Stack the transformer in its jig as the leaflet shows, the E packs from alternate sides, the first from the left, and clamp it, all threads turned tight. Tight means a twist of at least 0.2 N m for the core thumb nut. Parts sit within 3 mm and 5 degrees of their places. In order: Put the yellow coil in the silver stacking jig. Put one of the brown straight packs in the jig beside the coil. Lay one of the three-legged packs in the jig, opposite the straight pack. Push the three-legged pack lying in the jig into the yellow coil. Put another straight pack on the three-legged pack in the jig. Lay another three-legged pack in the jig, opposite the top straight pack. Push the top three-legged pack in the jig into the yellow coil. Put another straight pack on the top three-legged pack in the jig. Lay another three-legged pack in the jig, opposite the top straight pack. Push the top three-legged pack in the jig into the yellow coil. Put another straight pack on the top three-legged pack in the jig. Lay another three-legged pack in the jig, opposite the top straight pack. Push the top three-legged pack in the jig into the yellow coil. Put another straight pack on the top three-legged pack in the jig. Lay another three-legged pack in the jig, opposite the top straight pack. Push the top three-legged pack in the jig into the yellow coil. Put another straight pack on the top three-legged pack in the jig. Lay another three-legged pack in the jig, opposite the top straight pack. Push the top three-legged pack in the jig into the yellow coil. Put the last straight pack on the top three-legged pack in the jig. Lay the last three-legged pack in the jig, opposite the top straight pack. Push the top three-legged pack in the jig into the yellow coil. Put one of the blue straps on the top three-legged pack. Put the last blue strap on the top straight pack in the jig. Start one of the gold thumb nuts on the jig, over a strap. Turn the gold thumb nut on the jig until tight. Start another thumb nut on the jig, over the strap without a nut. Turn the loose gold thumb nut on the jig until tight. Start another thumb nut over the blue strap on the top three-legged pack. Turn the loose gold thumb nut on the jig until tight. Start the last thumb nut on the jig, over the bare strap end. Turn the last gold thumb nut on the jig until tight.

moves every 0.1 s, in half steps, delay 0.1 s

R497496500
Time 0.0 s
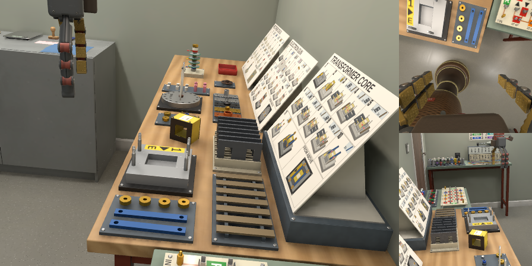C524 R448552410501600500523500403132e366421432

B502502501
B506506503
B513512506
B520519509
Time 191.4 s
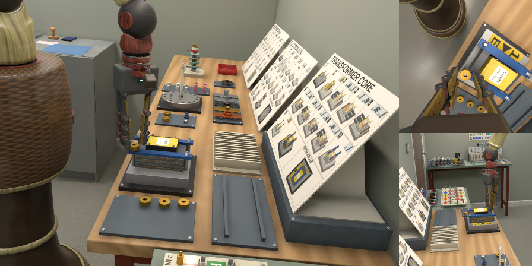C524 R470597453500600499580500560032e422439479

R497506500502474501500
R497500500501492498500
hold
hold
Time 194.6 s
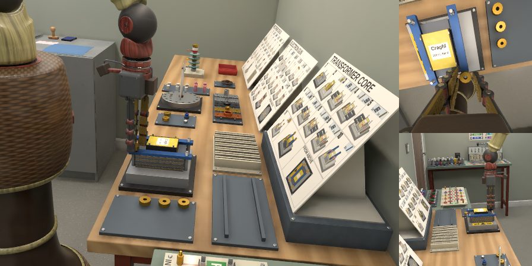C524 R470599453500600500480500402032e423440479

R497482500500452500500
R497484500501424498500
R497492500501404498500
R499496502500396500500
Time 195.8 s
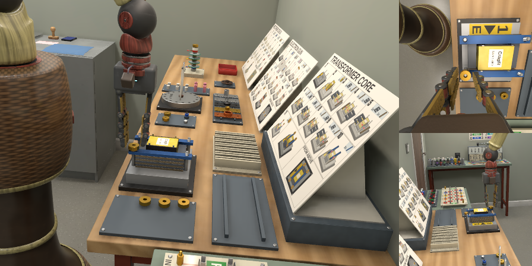C524 R470597453500600500600500508032e422439480

R494500500501396498500
R494504500500420500500
R496510502500448500500
R497508503500474500500
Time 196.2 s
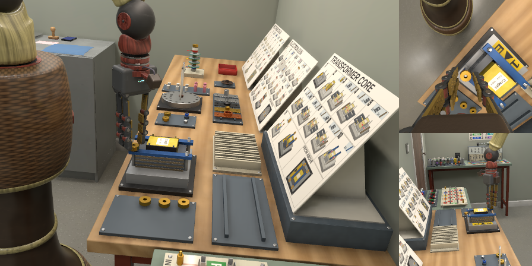C524 R469598453500600500571500571032e422439480

hold
R497496500
hold
R497496500500500500484
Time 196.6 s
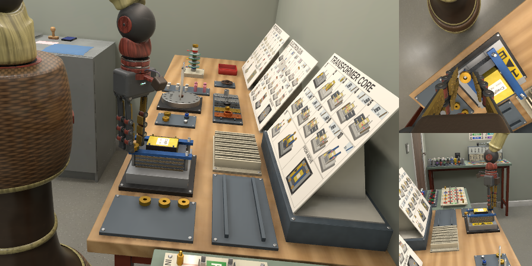C524 R470599453500600500562500578032e423440479

hold
hold
hold
hold
hold
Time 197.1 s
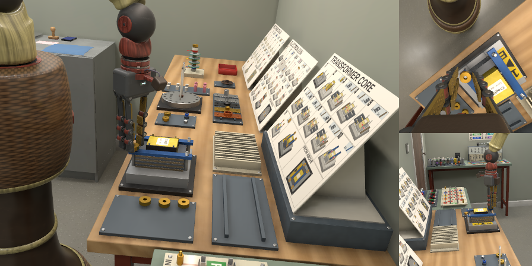C524 R470599453500600500562500578028e423440479

hold
hold
R496496502500506500500
R496496502500534500500
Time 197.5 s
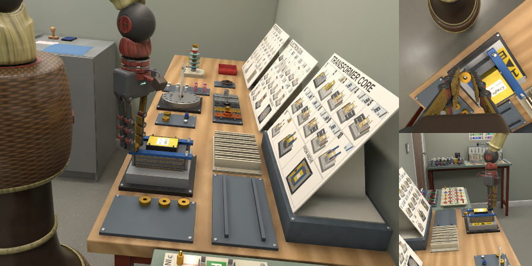C524 R470599453500600500562500578024e423440479

R497496503500566500500
R496496505500582500500
R496496505499586502500
R496496507499588502500
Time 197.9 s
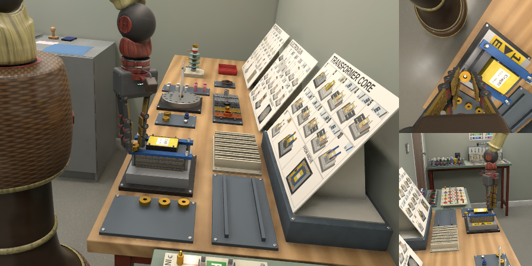C524 R470599453500600500586500550025e422440479

R498496509502582501500
R498496506501554498500
hold
Re523494491
